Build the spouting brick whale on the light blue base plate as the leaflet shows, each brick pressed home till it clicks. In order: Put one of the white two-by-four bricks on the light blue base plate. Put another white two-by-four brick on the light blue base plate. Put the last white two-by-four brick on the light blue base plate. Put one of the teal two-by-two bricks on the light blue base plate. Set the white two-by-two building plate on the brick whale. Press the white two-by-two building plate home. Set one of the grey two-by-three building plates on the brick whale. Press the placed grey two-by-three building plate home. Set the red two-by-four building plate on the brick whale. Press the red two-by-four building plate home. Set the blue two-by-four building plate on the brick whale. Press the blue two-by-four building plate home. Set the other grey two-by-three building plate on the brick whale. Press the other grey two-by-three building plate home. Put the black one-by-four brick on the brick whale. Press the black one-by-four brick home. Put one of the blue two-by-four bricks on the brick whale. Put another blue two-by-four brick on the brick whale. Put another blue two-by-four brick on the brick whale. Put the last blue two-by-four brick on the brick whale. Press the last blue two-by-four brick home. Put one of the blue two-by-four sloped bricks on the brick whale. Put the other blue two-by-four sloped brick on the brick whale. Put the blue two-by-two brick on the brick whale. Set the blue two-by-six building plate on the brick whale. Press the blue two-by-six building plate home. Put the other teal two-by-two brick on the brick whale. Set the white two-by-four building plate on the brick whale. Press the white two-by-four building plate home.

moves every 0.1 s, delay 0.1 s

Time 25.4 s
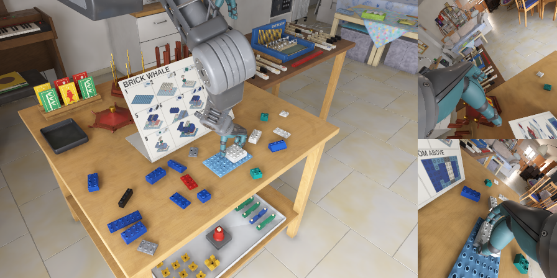C538 R525676467500600500574499567062t515505624i523582625m506582625r490543556e511559391 L516589558499600501425500434096t515512623i521394624m504394625r487393622e433548606

R500496500t500493500i500511500m500511500r500497506
R500492500t500497500r500498507
R500486500t500501500r500499505
R502482501t500502500r500500504
R509481509500497500500
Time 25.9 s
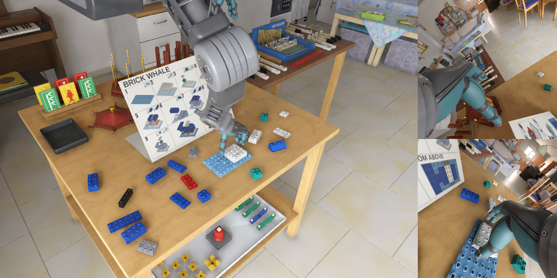C538 R525673467501600500574499567081t515498624i523594625m506594625r490540564e512556391 L516589558499600501425500434096t515512623i521394624m504394625r487393622e433548606

R519484518500494500500
R529491527500488500500
R533497532500484501500
R535501534500482501500
R535503534500482500500
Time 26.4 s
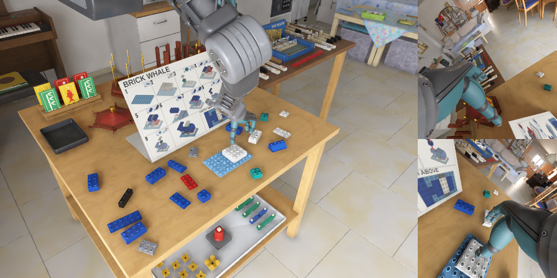C538 R535667476500600500564500577081t515499624i523594625m506594625r490540566e518554394 L516589558499600501425500434096t515512623i521394624m504394625r487393622e433548606

R531505530500483500500
R524507524500486500500
R515508515500492500500
R507508507
R502506501
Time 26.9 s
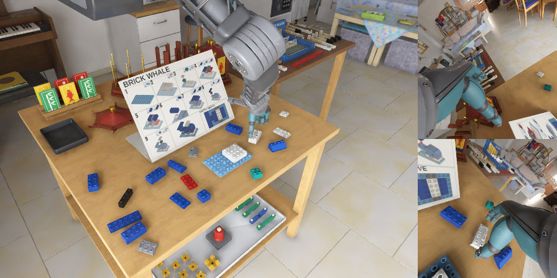C538 R548669490500600500543500590081t515499624i523594625m506594625r490540566e526557405 L516589558499600501425500434096t515512623i521394624m504394625r487393622e433548606

hold
hold
hold
hold
R499509500t500505500i500498500m500498500
R499517500500499500500t500514501i500494501m500494500r500500498
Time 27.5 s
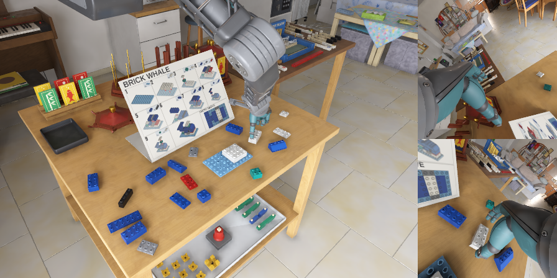C538 R549671490500600500543500590081t515499624i523594625m506594625r490540566e526558406 L516589558499600501425500434096t515512623i521394624m504394625r487393622e433548606

R498519500t500506501i500497500m500497500r500501500
R499513500t500498500r500500501
R500506499
Ri500501500
R500500500
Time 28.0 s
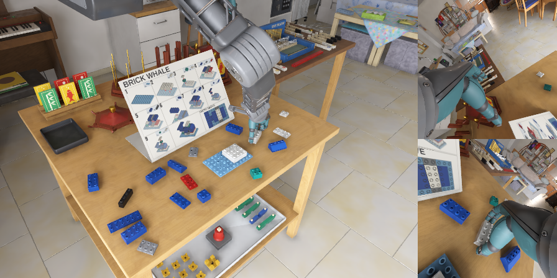C538 R549677490500600500542500591072t515504625i523591625m506591625r490540566e525563408 L516589558499600501425500434096t515512623i521394624m504394625r487393622e433548606

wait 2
Rt500504500i500496500m500495500
hold
Rt500504500i500496500m500495500
Rt500504500i500496500m500495500
Rt500504500i500496500m500495500
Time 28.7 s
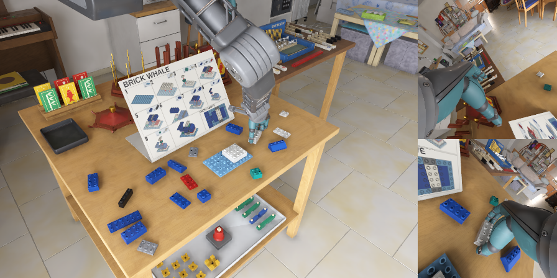C538 R549677490500600500542500591066t515506625i523587626m506586625r490540566e525563408 L516589558499600501425500434096t515512623i521394624m504394625r487393622e433548606

Rt500504500i500496500m500495500
Rt500499500i500496500m501500500
Ri501500500
Rt500505500i500499500m500498500r500500499
Rr500500497
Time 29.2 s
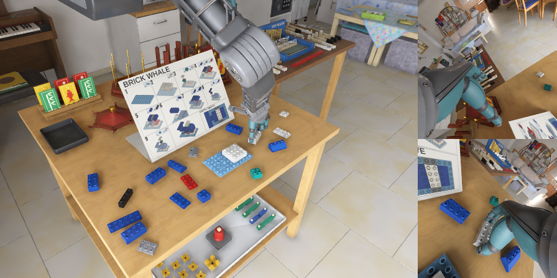C538 R549677490500600500542500591063t515506625i524583626m507584625r490540566e525563408 L516589558499600501425500434096t515512623i521394624m504394625r487393622e433548606

R500498500
R500494500i500498500m500497499r500500497
R501488500r500501497
R501481500
R496477496500498500500
